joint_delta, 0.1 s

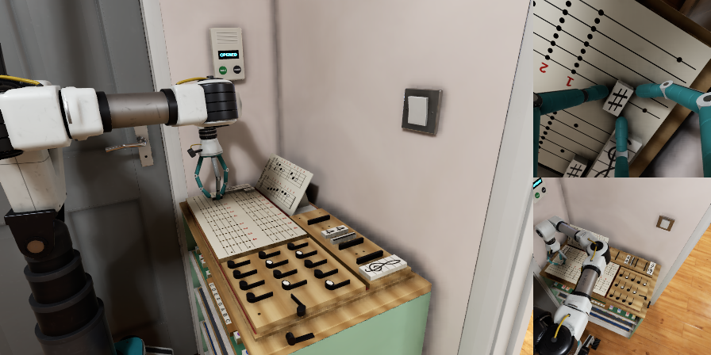R joints 94 -5 -100 72 -89 84 166, 471 196 821, 1 -6 -100, -4 100 -6, 38, tips 0 -25 199, 22 12 199, -23 13 199. Torso joints 298. Base. Camera 280 -841 1249, 33 88 -34, 93 -37 -5

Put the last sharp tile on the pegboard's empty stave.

R510503507504507509500501t500500500i500500500m501500501 B500500500
